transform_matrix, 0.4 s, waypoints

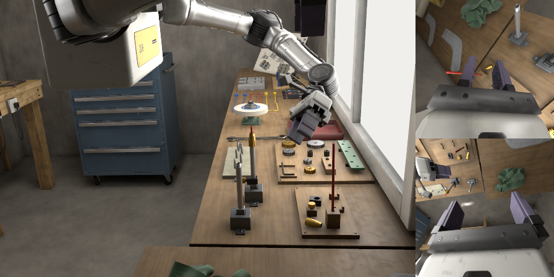R 424 -146 488, 0 0 -100, 0 -100 0, 94. L 430 37 221, -41 -71 -57, -43 71 -56, 36. Camera 327 -931 555, -12 94 -33, 99 10 -7
right matrix: 1.000 -0.001 0.001 0.424 -0.001 -1.000 0.000 -0.146 0.001 0.000 -1.000 0.488; gripper: 0.094
left matrix: -0.803 -0.429 -0.413 0.430 -0.011 0.705 -0.709 0.037 0.595 -0.565 -0.571 0.221; gripper: 0.036

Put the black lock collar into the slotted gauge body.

left matrix: -0.818 -0.088 -0.568 0.472 0.107 0.948 -0.301 0.051 0.565 -0.307 -0.766 0.146
